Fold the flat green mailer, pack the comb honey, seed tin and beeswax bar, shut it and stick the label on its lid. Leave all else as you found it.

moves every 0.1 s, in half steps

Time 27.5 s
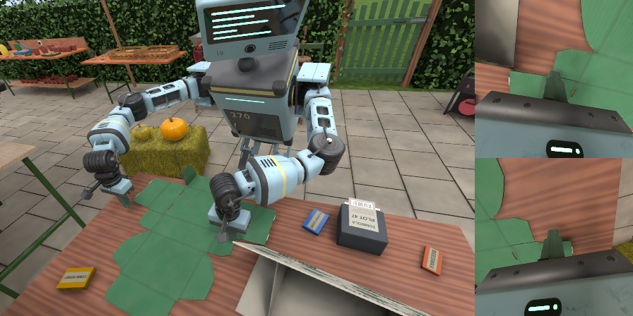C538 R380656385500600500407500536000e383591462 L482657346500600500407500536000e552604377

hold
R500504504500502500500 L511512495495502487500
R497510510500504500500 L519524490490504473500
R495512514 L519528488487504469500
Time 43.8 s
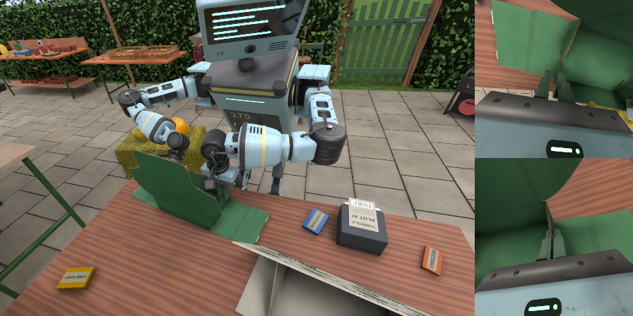C538 R412657396468569435410500544002e373595478 L476644378500600500410500543011e553594376

L571512448498500500497
L576524445
L578526443e574510501
L578526445e574506505
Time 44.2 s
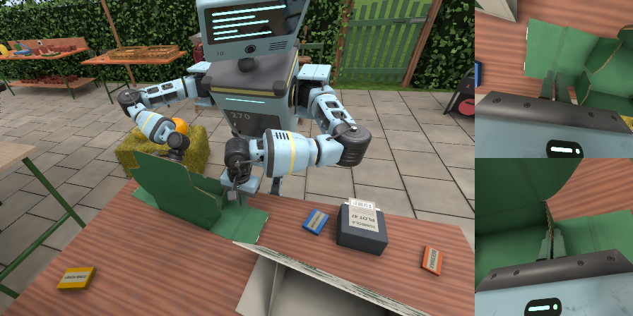C538 R412657396468569435410500544002e373594478 L493647367500600500410500543006e569596375

L578524443500500500494e570504507
L578526443e564506508
L571524448
L543514468
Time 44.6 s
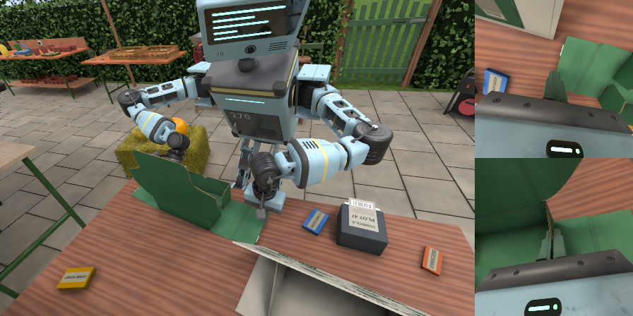C538 R412657396468569435410500544002e373595479 L509652355500600500410500543000e583597377

hold
hold
hold
L498502498
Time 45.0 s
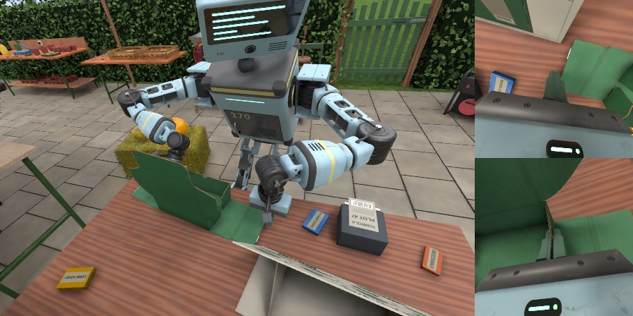C538 R412657396468569435410500544002e373595478 L511653354500600500410500543000e585597378

hold
L496502496
L496504496
hold
hold
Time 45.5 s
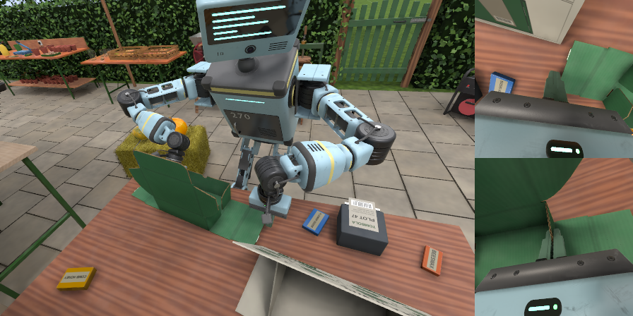C538 R412657396468569435410500544002e373595478 L511653354500600500410500543000e584598378

hold
L492536499500504500500
L488570499500508500500
L486570501
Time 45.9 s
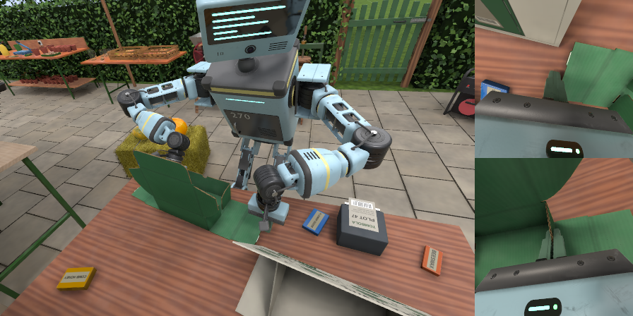C538 R412657396468569435410500544002e373595478 L510662354500600500411500547000e583601378

L486544503500504500500
L483524506500502500500
L481508508
L485502505
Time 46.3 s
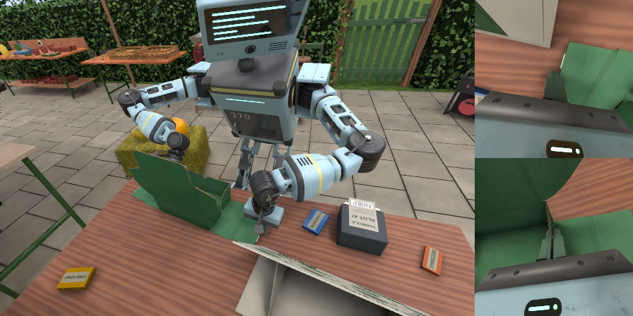C538 R412657396468569435410500544002e373595478 L507666355500600500412500547000e580604377

hold
hold
L494500501
L492494501
L490480503502500502500
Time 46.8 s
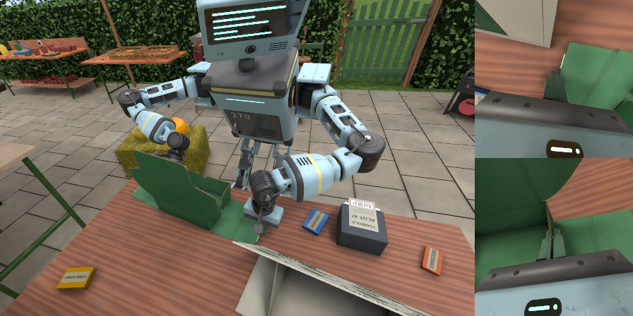C538 R412657396468569435410500544002e373595478 L507666355501600499412501547000e580604377

L485466505504500504500e500480498
L483456506505502509500
L475448510507502513500
L471444513509500515500
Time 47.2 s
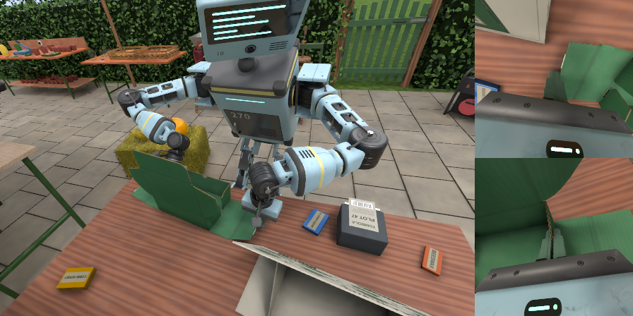C538 R412657396468569435410500544002e373594478 L504657357495600503412495547000e580600377

L460440520508500517500
L449436525510500519500
L441440531512502521510
L437452530512500523507e480490496
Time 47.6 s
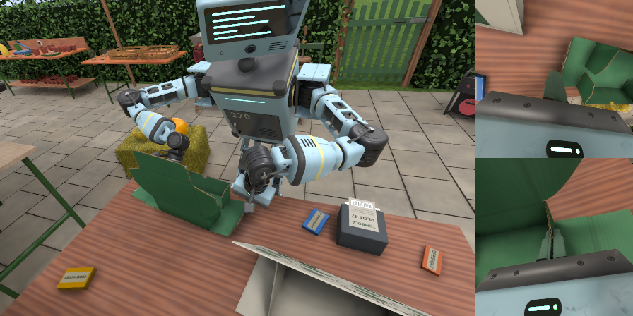C538 R412657396468569435410500544002e373594478 L496645361484598508413482546000e578598376

L443468525512500523518
L460484514512500519500
L473498506510500517525
L480506500508500517500
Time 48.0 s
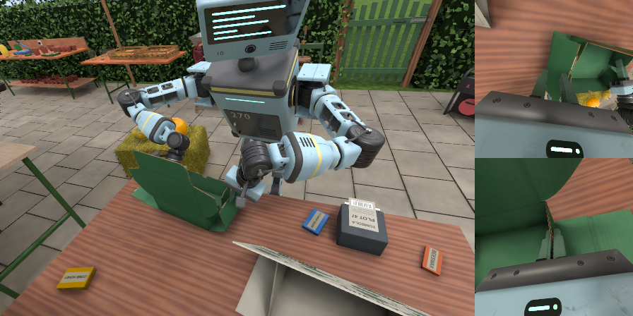C538 R412657396468569435410500544002e373594478 L486639366469594517417465544025e576599376

L484510498508500517522
L484512498508500517500
L480512500508500517521
L473514506509498515500
